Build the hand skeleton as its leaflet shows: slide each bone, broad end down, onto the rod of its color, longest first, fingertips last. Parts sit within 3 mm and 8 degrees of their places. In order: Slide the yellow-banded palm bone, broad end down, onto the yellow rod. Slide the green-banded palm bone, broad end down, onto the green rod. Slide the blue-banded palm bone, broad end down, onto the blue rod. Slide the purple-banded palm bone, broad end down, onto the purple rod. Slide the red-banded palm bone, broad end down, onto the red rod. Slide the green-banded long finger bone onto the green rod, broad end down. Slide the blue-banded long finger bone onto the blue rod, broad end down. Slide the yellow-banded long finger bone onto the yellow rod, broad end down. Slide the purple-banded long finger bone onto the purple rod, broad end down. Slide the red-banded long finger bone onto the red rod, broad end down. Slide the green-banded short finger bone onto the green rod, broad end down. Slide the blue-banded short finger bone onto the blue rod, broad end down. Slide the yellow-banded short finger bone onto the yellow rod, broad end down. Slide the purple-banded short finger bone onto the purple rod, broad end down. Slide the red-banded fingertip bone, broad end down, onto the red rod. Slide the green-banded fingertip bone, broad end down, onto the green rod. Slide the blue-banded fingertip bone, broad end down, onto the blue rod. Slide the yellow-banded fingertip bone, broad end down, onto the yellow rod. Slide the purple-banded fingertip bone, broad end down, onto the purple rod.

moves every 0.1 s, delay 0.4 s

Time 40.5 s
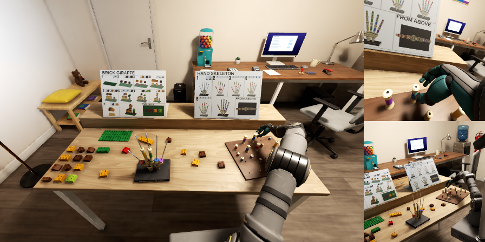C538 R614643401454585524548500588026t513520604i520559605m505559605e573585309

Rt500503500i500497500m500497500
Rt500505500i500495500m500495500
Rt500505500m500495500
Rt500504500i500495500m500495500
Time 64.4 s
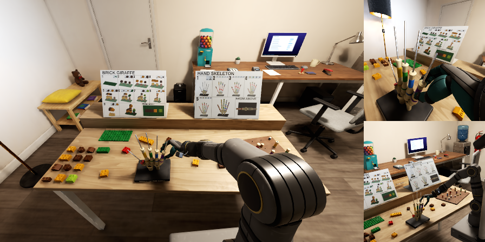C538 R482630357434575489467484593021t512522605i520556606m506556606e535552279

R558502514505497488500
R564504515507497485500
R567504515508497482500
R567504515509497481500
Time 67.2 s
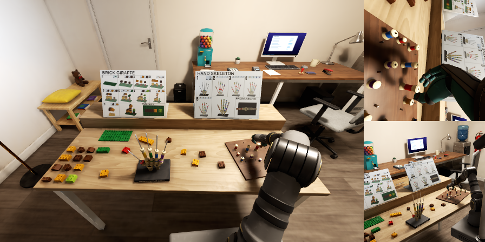C538 R608644384541584536434500575025t512520605i520559606m506558606e561566300

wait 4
R501508501
R501515502e502507508
R502520503
R502519504
R502513503
hold
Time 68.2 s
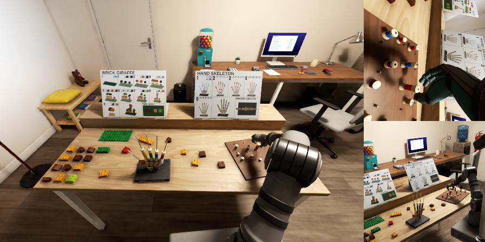C538 R609645384541584536434500575025t512520605i520559606m506558606e562567300

hold
Rt501506500i500496500m500496500
Rt501508500i500494500m500494500
Ri500494500
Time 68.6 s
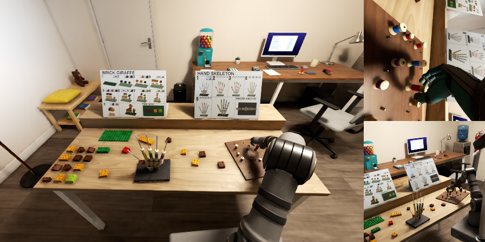C538 R609651385541584536434500575025t512520605i520559606m506558606e563570303

Rt500507499i500493499m500494499
Rt500506499i500493499m500494499
Rt500506500m500494500
Rt500502499i499500500m500499500
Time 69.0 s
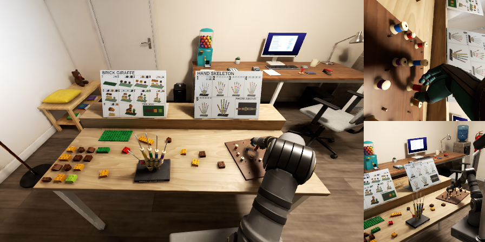C538 R609652385541584536434500575018t513524605i520556606m506555606e563570303

Rt500506498i499499500m499499499
Rt500507497i499499499
Rt500508498i499496499m500496498
hold
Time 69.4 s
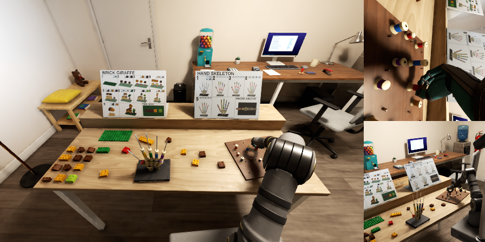C538 R609652385541584536434500575008t513529605i521549605m506550606e563570303

hold
R500492500
R499484500
R495470498500499499500
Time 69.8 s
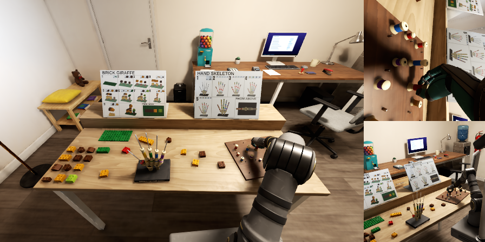C538 R609652385541584536434500575007t513530604i520550605m505551605e563570303

R489461496499498499500
R475455492499497498500
R461454488498496497500
R448459484498495497500
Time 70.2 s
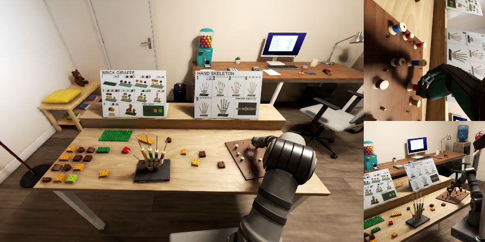C538 R609648385541584536434500575007t512530605i520550606m506550605e561568301

R442465482498495497500
R438472481498495497500
R436476481498494496500
R435478480498494496500
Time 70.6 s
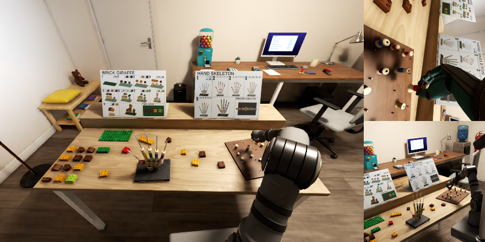C538 R600634383542583537431503572007t512530605i520549606m506550605e552559292

R435478480498494496500
R435478480497494496500
R436478480497493496500
R436479480497493496500t502507498
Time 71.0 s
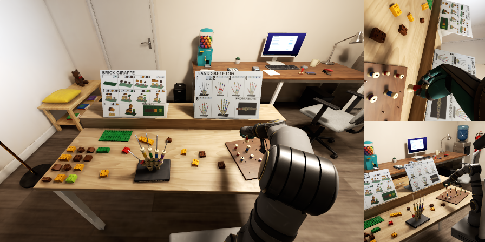C538 R579624376543582538427507568007t512530605i520549606m506550605e543552278

R436479480498493496500
R435479480497494496500
R435478481497494496500
R435478481497493496500
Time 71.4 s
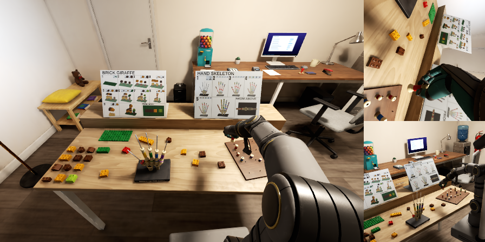C538 R559617371544581539423512563007t512530605i520549606m506550605e539550267

R436478481498493496500
R436479480498493496500
R436479480498493496500
R436479480497493496500
